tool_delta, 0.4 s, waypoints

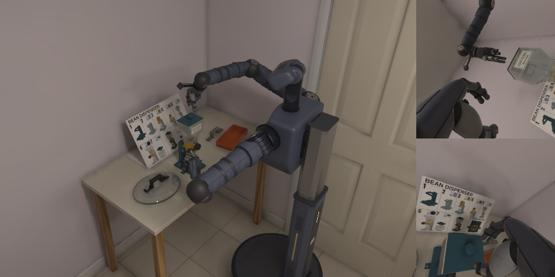R -80 1034 1776, -2 100 0, -33 -1 95, 40, tips 15 19 124, 24 74 125, 6 75 125, -10 41 63, -22 39 56. L -122 1191 1544, -77 1 64, -32 86 -39, 49, tips 15 -15 124, 24 -79 125, 6 -79 125, -10 -40 66, -22 -39 59. Base. Camera 1441, 0 57 82, 100 0 0

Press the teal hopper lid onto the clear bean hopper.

R489486472501499500500t500499500i500499500m500500500r500500503l501500503 L500500499500501500499t500500500i500500500m500500500r500499499l500500500 B500500500
